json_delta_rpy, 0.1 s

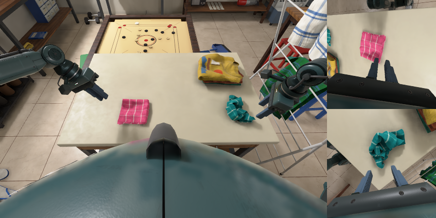R 431 -378 877, 11 11 -99, 89 -46 5, 54. L 491 248 881, -5 -49 -87, 7 86 -50, 18. Base. Head 0 55. Camera 101 0 1351, 57 0 -82, 0 -100 0

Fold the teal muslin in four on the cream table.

{"right": {"position": {"x": -1.2, "y": -1.9, "z": -4.5}, "rotation": {"roll": 0.7, "pitch": 0.6, "yaw": -3.6}}}
